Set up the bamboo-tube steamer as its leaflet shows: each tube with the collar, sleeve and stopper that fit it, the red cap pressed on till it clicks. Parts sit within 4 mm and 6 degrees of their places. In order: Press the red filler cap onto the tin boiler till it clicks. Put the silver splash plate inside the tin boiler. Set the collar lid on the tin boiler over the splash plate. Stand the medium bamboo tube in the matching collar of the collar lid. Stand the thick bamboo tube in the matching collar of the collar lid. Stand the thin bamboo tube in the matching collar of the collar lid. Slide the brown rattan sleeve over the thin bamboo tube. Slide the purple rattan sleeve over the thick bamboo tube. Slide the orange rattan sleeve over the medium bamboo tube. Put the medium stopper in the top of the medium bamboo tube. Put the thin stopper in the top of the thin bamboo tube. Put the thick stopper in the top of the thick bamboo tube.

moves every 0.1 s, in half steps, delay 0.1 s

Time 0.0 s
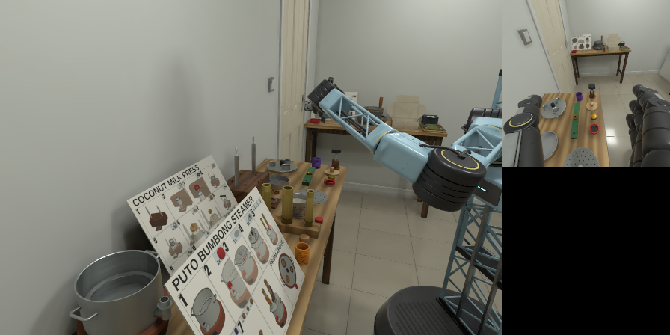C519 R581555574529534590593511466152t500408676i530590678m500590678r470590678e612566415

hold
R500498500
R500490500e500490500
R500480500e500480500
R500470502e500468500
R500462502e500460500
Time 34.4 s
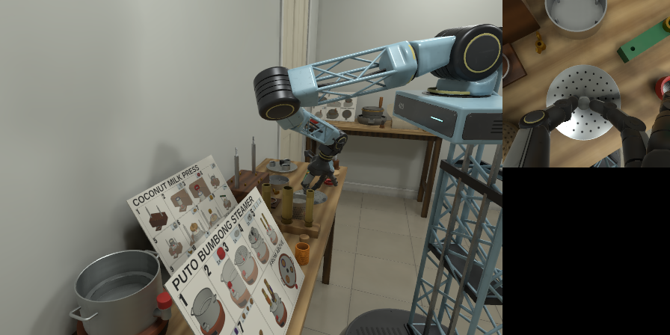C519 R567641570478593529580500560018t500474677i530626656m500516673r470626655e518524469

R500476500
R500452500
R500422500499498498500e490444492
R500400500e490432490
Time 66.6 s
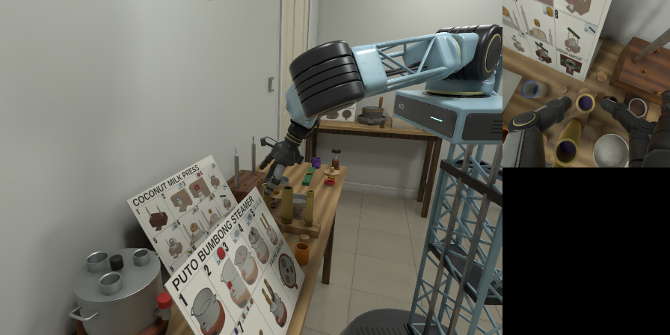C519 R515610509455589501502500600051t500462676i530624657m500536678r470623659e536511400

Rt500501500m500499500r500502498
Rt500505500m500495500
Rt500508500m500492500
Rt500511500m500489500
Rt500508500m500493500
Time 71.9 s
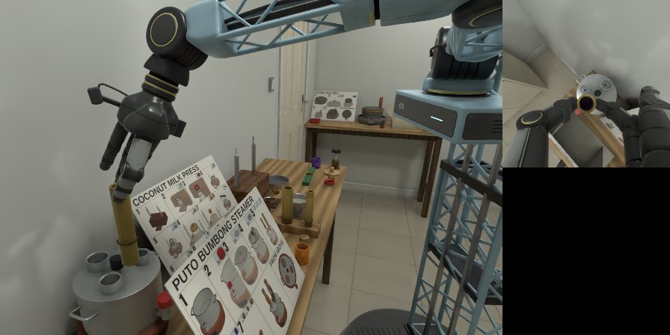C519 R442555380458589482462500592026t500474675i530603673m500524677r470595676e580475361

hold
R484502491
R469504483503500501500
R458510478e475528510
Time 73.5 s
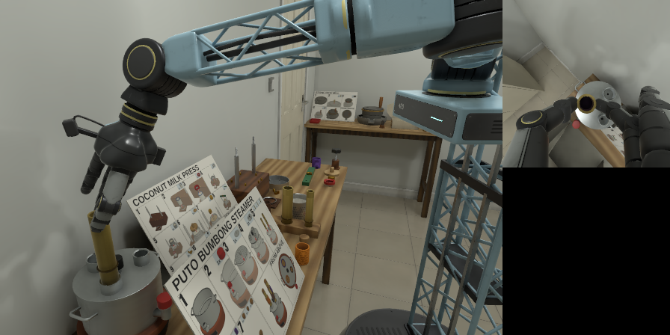C519 R432567375458589484462498592026t500474675i530603673m500524677r470595676e573485363

hold
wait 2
Rt500507498i500503498m500488496
R500500500t500499500i500501500m500499500
Rm500501500
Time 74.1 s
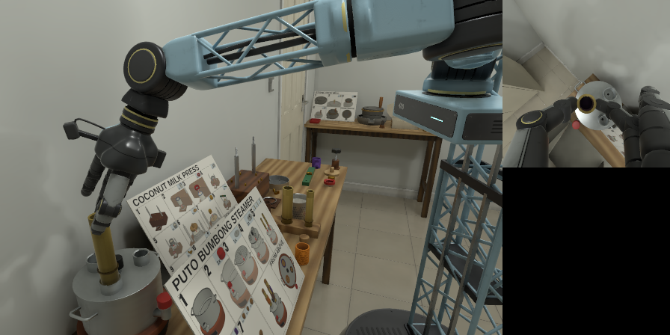C519 R432568375457589484462498592027t500474675i530602674m500524677r470595676e573485363

Rt500499500
Rt500499500i500501500m500500499
R500496500t500499500m500501500r500502499
R501478502t500495500i500503498m500505500r500505497
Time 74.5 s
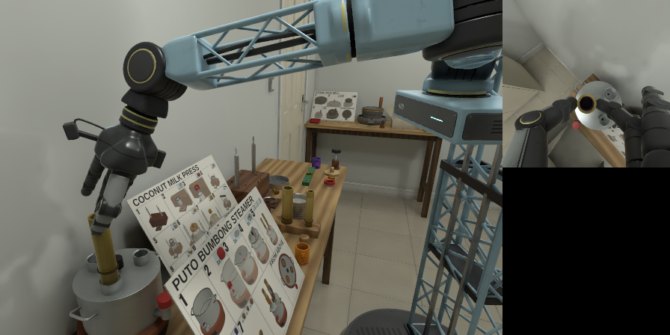C519 R432568375457589484462498592031t500472675i530604673m500526677r470595676e573485363

R502456506t500490500i500509494m500510500r500515492
R512448524500498500500t500488500i500516489m500511500r500517490e507470500
R525456546t500487500i500513491m500511500r500520487e510470498
R539480570t500488500i500507495m500511500r500515489e512474496
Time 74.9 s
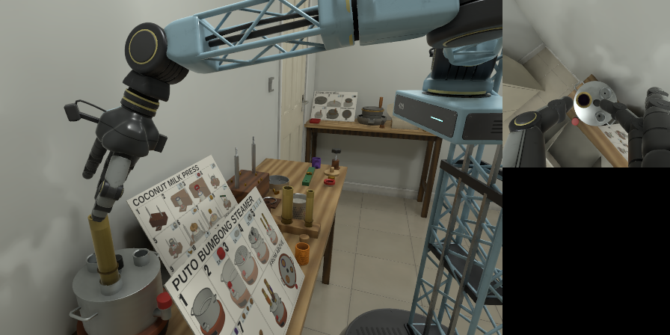C519 R435559379457589484461498592053t500461675i530615665m500537678r470613666e575479363

R546500587t500488500i500505496m500511500r500511492e510476498
R550516597499498498500i500506495e506482501
R551518598m500505500r500503498e498486504
R551522598i500505495e498490504
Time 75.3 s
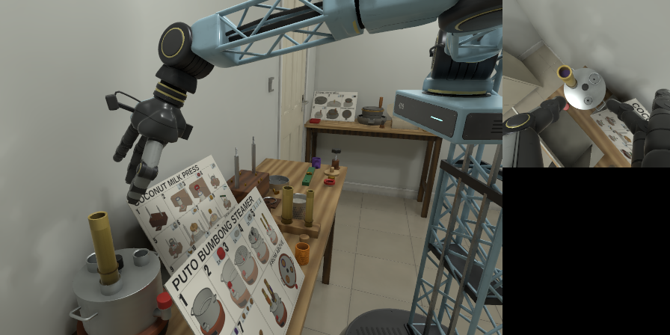C519 R443560396457589483460499592073t500451675i530620661m500547678r470624657e577476362

R552520596502500499500e495488506
R552522596i500503497e489496508
R553522597i500503497e485496510
R555522596501498497500i500503497e480496514
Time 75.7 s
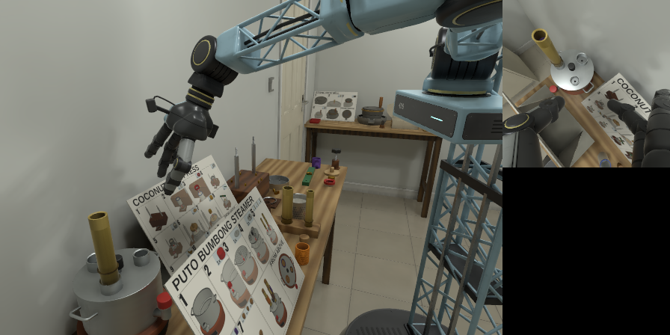C519 R454564416457589483459498591076t500450675i530620661m500549678r470624658e576474363

R557522592i500503497e479498515
R560522590i500503497e477500516
R563522590i500503497e474504518
R564522589i500503497e474508515
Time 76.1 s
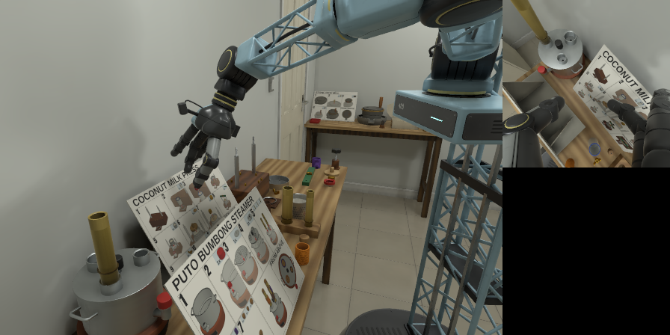C519 R468569437458589482459499591076t500450675i530618663m500549678r470624658e570473367

R567524585501498497500i500503497e471510518
R568522584e466510524
R570522583499498498500i500505496e464510525
R571522582e460510530
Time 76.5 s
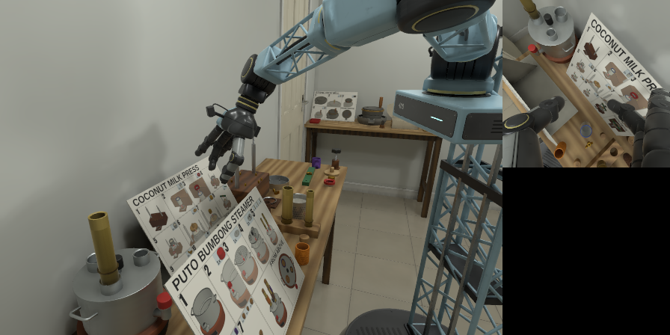C519 R482574455458589482458499591076t500449675i530616664m500549678r470624658e564476372

R575524580e458516531
R576522578i500505496e456518535
R580522576501498497500i500505496e454522539
R580522573e452522543
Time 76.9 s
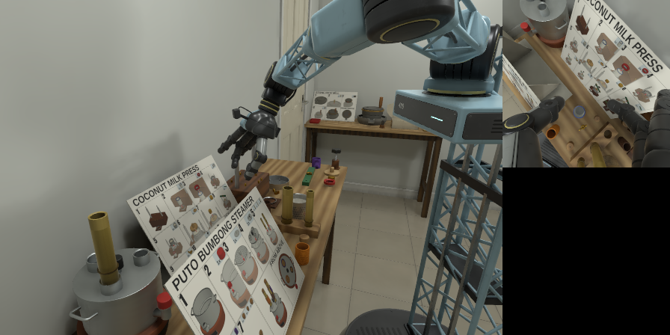C519 R498578471459589481457499590076t500449675i530623659m500549678r470624658e555479379

R582522572e450526547
R582524572e446530555
R581524571499498498500i500502498e441532563
R581526571e440542571
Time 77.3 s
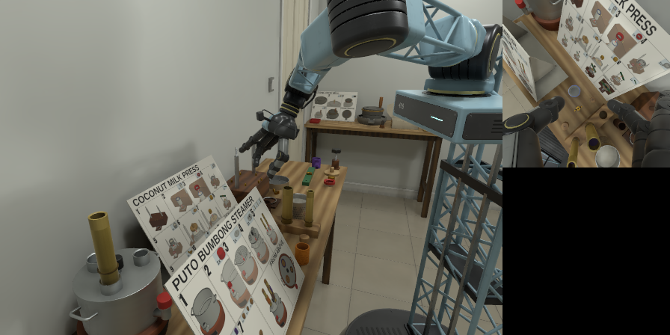C519 R515583486459589481456499590076t500449675i530623659m500549678r470624658e544485390

R581530571e440548578
R574532565i500503497e444546580
R566534556499498498500e450548579
R545536540e465546558
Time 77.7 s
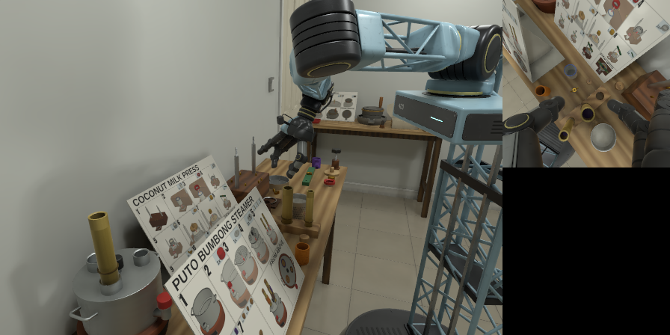C519 R529589498459589480455499590076t500449675i530623659m500549678r470624658e534493402

R525534522
R510520508
hold
hold
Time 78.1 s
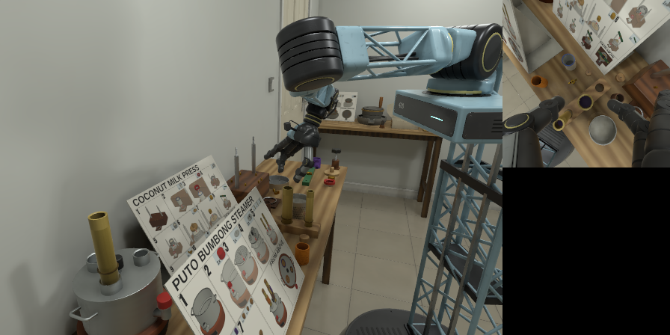C519 R534594502460589480455500589076t500449675i530623659m500549678r470624658e529500410

hold
R500522500t500502500i500502498m500498500
R500544500t500505500m500495500e498530508
R501558502t500509500m500491500e497540507
R501556502t500511500m500489500e499540506
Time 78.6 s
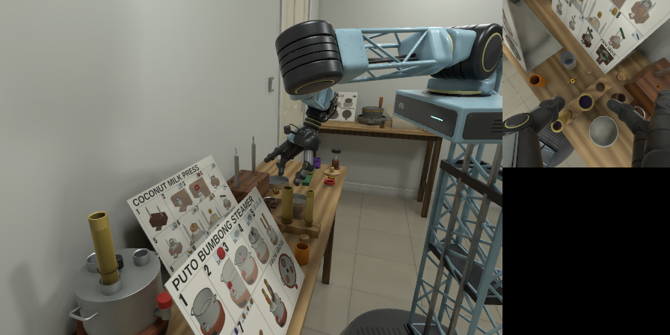C519 R534599502460589480455500589073t500451675i530622660m500547678r470624658e529502411

R500546500t500512500m500488500e501532504
R500534500t500512500m500489500
R502518499t500511500m500489500
Rt500501500m500498500
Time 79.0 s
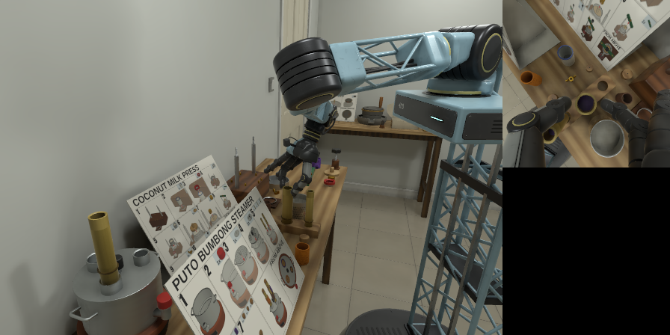C519 R533609502460589479455500589047t500463676i530622660m500534678r470624658e529509412

R501500502t500506499i500501499m500491498r500499501
Rt500502500i500503497m500499500r500501499
Rt500504501m500497501
R500496500t500502500m500496500r500501499
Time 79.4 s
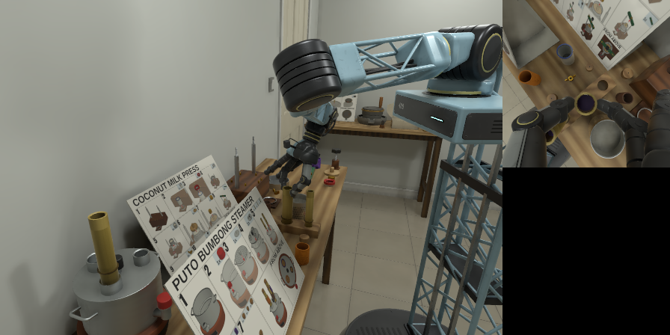C519 R534609502460589480455500589036t500469675i530621661m500528677r470623658e529510412

R500478500t500508498i500500499m500486496r500498502
R500456500500502500500t500513495i500496503m500478491r500494505e502470492
R498438497500506500500t500514495i500493505m500478492r500491507e505454487
R491432487500510500500t500516495i500494504m500477492r500491507e513440469
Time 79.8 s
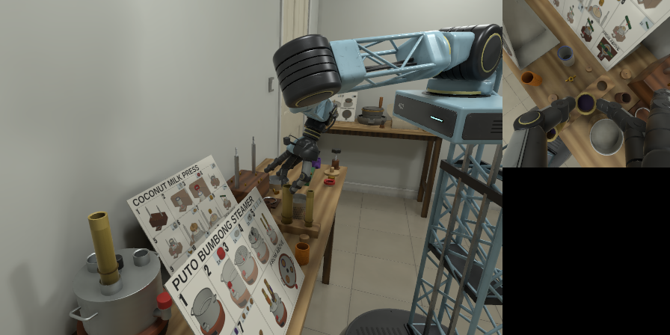C519 R534605502460589480455500589032t500470676i530617664m500526677r470620661e529507412

R467436462500514500500i500497502r500494504e536428436
R442446438500516500500i500500499r500497502e558420408
R429456423500516500500i500502499e573420398
R425458420501512502500e579430404
